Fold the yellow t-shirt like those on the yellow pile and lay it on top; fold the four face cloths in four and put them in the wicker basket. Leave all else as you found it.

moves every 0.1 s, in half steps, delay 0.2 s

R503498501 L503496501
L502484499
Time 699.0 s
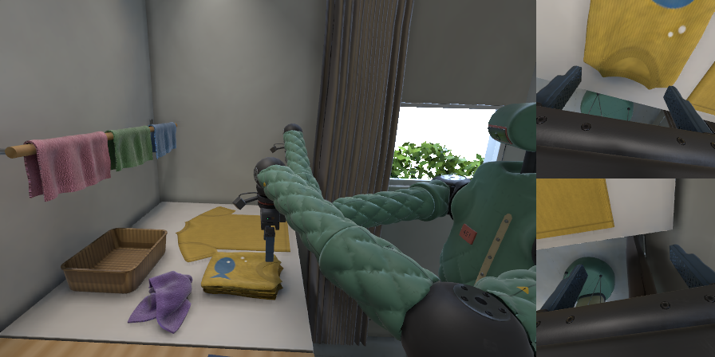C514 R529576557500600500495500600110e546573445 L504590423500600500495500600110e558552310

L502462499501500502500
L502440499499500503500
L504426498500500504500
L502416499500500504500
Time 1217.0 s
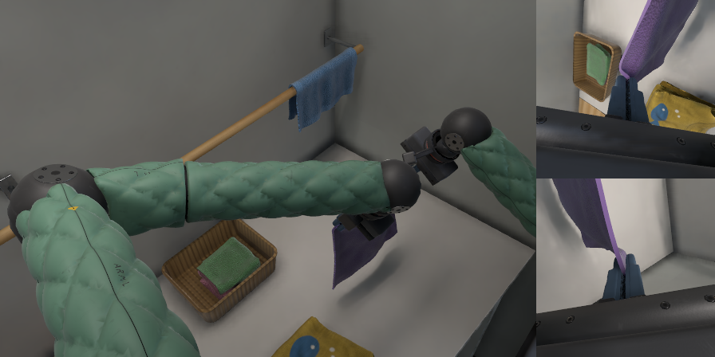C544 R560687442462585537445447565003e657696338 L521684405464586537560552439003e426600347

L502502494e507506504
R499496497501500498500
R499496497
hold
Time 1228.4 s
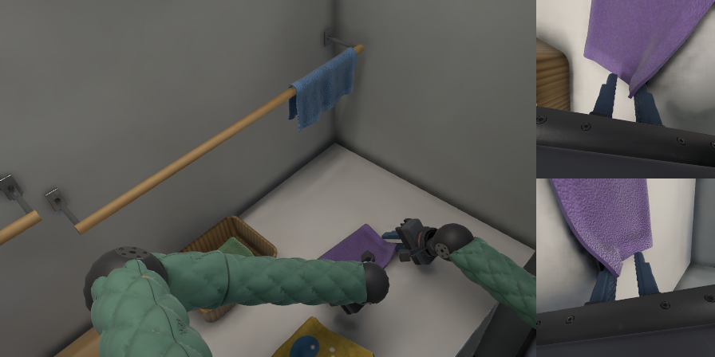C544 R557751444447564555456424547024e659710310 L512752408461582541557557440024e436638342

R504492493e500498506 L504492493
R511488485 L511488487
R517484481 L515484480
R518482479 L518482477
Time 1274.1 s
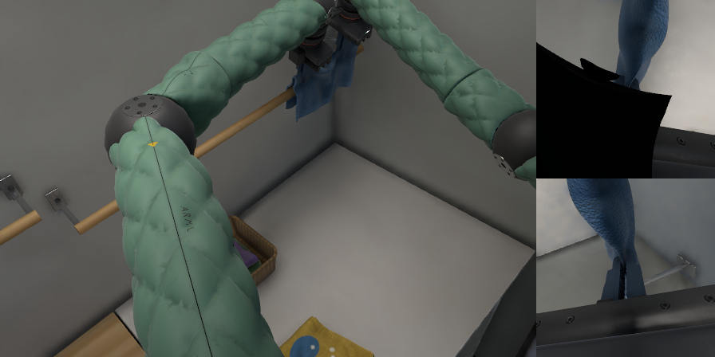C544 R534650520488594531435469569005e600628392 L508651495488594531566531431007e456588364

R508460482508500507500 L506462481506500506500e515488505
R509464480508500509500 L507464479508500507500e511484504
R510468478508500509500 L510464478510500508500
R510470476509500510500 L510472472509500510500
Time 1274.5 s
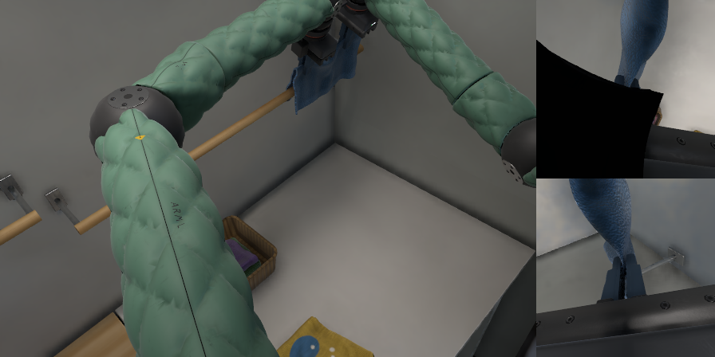C544 R535643517484592535436463567005e604632391 L509644493483592535564537433007e452583363

R515472469511498512500 L512470466509500511500
R518474460510498514500 L515472456511500512500
R519472451510498514500 L519474450511500512500
R517476444512498515500 L521476446513500513500
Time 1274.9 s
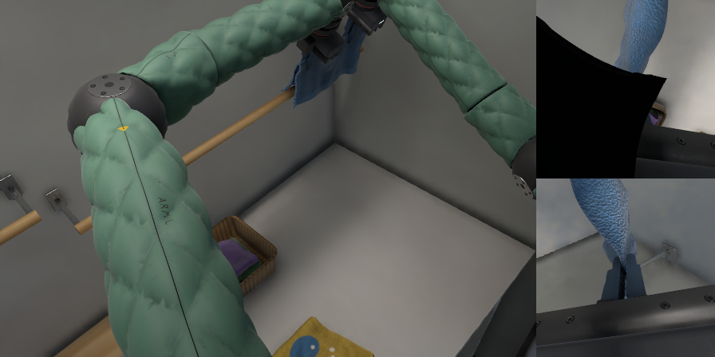C544 R538637512476588542439453564005e612643388 L511637487476588542561547436006e447576360

R517480444512500515500 L519480445513498513500e502490501
R511486449511500512500 L513488449509498511500e504492501
R507494454508498509500 L507492454508500509500e500498500
R502506456502498505500 L500504456502500505500e496506499
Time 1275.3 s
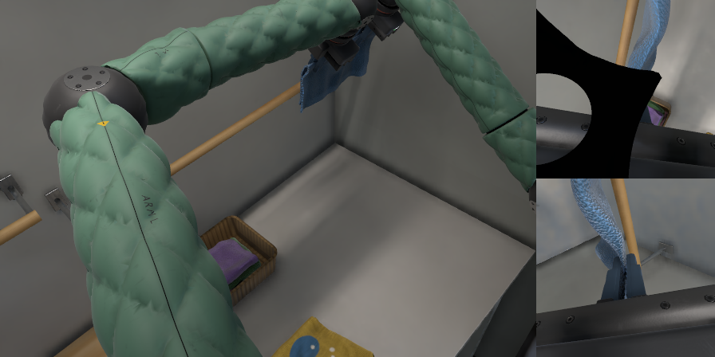C544 R541633502468582548443443560005e618652384 L515633477469582549557557440006e444573358

R497512459499498504500 L498516457e496518501
R493524458497498501500 L497524459496498499500e496522501
R494532456496498501500 L496534456496498499500
R494544456496498501500 L494542456496498499500
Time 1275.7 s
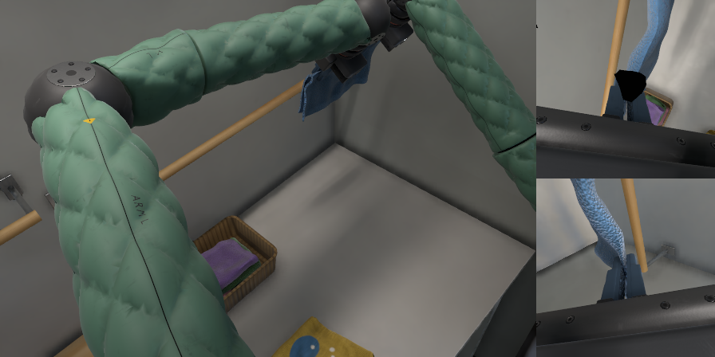C544 R542634494464579549445439558005e622660379 L516634468466579551555561442006e441570356

R495546458496498501500 L494548456
R493556458496496501500e494538473 L493554458496498499500
R493558459 L493560459
R490562461496498501500 L490564461496500501500e492540497
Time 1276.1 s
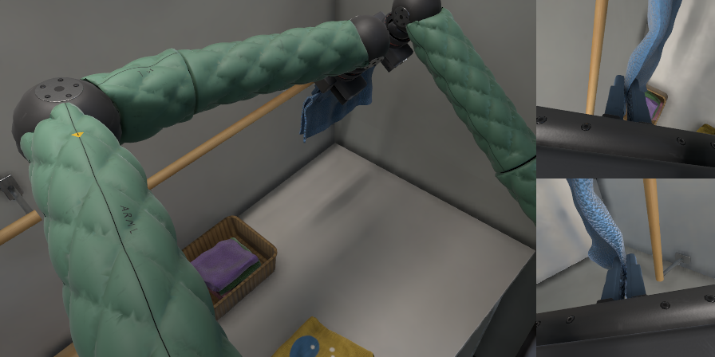C544 R541644484464581546445441559005e624670372 L514644459466581548556559441006e436576354

R489562465496498501500 L489562463496500499500e494536498
R489562465496498501500 L491562465496498499500
R489556469498498499500 L489558469496498499500
R491554471496498499500 L491554471496500499500
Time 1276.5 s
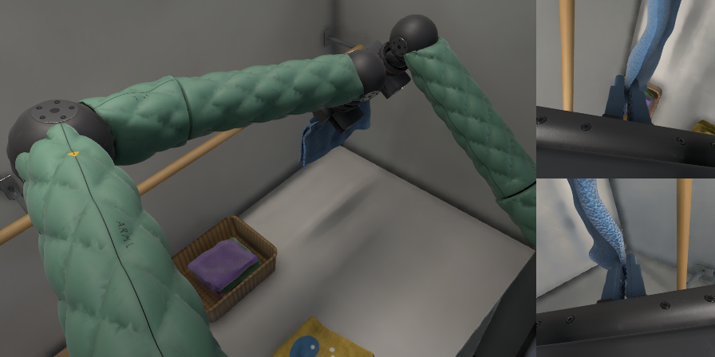C544 R539656478463582543444443560005e624677367 L513656452466582546556557440006e433581352

R489554471494498498500e491512478 L489554471494500498500
R488552473494498498500e487510481 L490552473495498496500
R488550475494500498500e489510483 L489550475495498496500
R489556475495500496500e488516485 L490556473495500496500
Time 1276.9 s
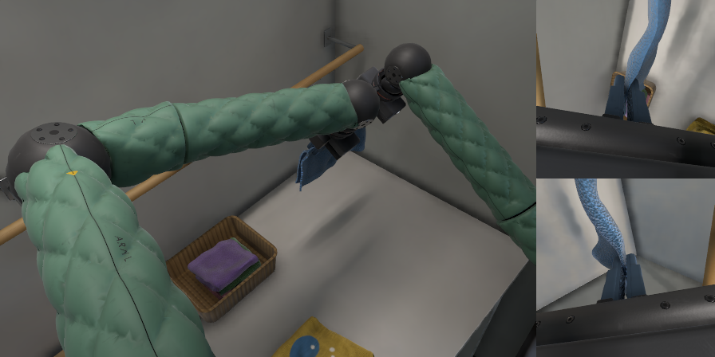C544 R537668472463584540442445561005e625683361 L510669447467584543557554439006e430587350

R489552475495498496500 L489552477495500496500
R489554475495498496500 L489554477495500496500
R489554477494500498500 L490554480495500496500
R490550480494500498500 L492550480497500497500
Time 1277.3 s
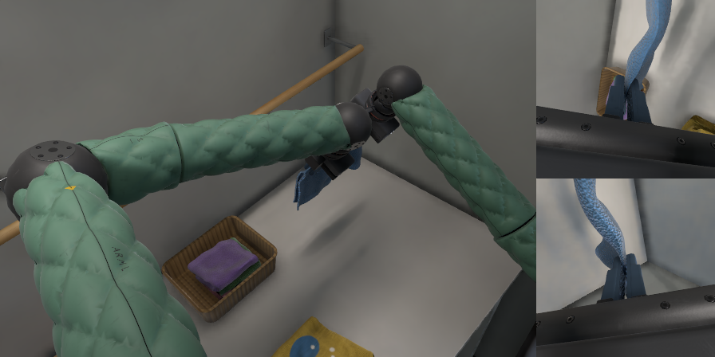C544 R534679467465586537441449562005e625687357 L508680442469586540559551437006e428593349

R492550480495498496500 L492552480495500496500e504534499
R493548483495498496500 L493548483e509530503
R495550484494500498500 L494548485494500498500
R498548487494500498500 L497548484495500496500
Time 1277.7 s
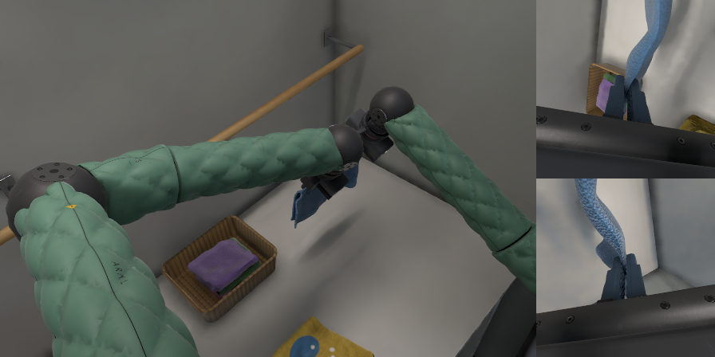C544 R532692463466588533439453564005e624691352 L505693438471588537561546436006e426600346

R499544489495500496500 L498544489497498497500
R501544492495500496500e484502497 L499544489497498497500
R503544492495500496500 L501544490496500499500
R504540495 L501540492497500497500
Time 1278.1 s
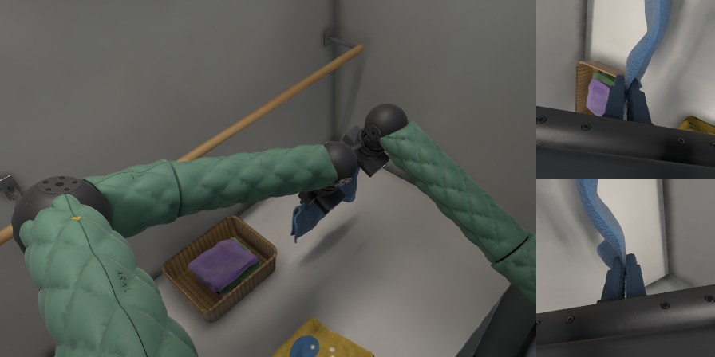C544 R531701461468590530438456565005e624692350 L504702436473590535562544435006e426605346

R503538497497500497500 L503540492497500497500e515528505
R506538496 L502538494497500497500e515526505
R506534496497500497500 L504534495497500497500e517526506
R506534496497500497500 L503534492
